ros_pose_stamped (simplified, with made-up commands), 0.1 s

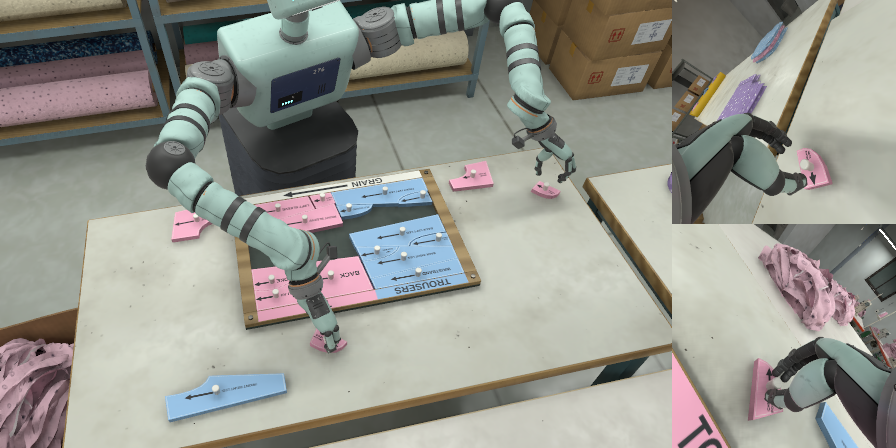R 718 -254 22, 0 0 -100, 100 -4 0, 18, tips 13 24 105, 20 53 106, 6 57 105. L 615 417 53, 0 0 -100, -77 -64 0, 38, tips 12 -14 104, 20 -65 105, 5 -65 105. Base. Camera 1198 -485 990, -57 31 -76, 49 87 -1
right_pose: {position: {x: 0.7181, y: -0.2538, z: 0.0224}, orientation: {x: 0.722, y: 0.692, z: 0.000, w: 0.002}}
right_gripper: {position: 0.0181}
right_thumb: {thumb_x: 0.0130, thumb_y: 0.0242, thumb_z: 0.1049}
right_index: {index_x: 0.0201, index_y: 0.0532, index_z: 0.1060}
right_middle: {middle_x: 0.0056, middle_y: 0.0565, middle_z: 0.1053}
left_pose: {position: {x: 0.6154, y: 0.4167, z: 0.0527}, orientation: {x: 0.905, y: -0.424, z: -0.001, w: 0.001}}
left_gripper: {position: 0.0377}
left_thumb: {thumb_x: 0.0124, thumb_y: -0.0143, thumb_z: 0.1044}
left_index: {index_x: 0.0198, index_y: -0.0647, index_z: 0.1055}
left_middle: {middle_x: 0.0054, middle_y: -0.0646, middle_z: 0.1054}
base: {forward: 0.0000, left: 0.0000, turn_left: 0.000}

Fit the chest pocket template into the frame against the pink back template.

right_pose: {position: {x: 0.7181, y: -0.2539, z: 0.0182}, orientation: {x: 0.722, y: 0.692, z: 0.000, w: 0.002}}
right_gripper: {position: 0.0083}
right_thumb: {thumb_x: 0.0130, thumb_y: 0.0292, thumb_z: 0.1043}
right_index: {index_x: 0.0201, index_y: 0.0468, index_z: 0.1054}
right_middle: {middle_x: 0.0056, middle_y: 0.0515, middle_z: 0.1053}
left_pose: {position: {x: 0.6154, y: 0.4168, z: 0.0527}, orientation: {x: 0.905, y: -0.424, z: -0.001, w: 0.000}}
left_thumb: {thumb_x: 0.0125, thumb_y: -0.0141, thumb_z: 0.1044}
left_index: {index_x: 0.0198, index_y: -0.0647, index_z: 0.1054}
left_middle: {middle_x: 0.0054, middle_y: -0.0651, middle_z: 0.1053}
